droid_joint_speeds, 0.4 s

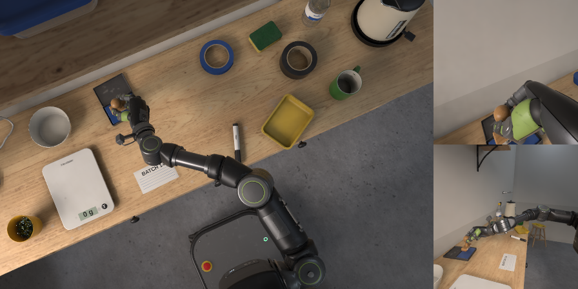R joints 99 -1 69 53 47 45 -33, 715 141 97, 56 62 -55, 75 -67 0, 15, tips 16 29 113, 18 70 113, 6 50 62, -12 46 56, -25 44 52. Torso joints 634. Camera 352 -14 1344, 10 -5 -99, -41 -91 1

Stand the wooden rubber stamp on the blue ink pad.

[-0.02, -0.02, -0.01, -0.02, -0.02, -0.01, 0.02, 1.00, 0.003, 0.000, 0.000, 0.000, 0.000, 0.000, 0.000, 0.000, 0.000, 0.000, 0.002, -0.002, -0.001, 0.002, -0.003, 0.000]
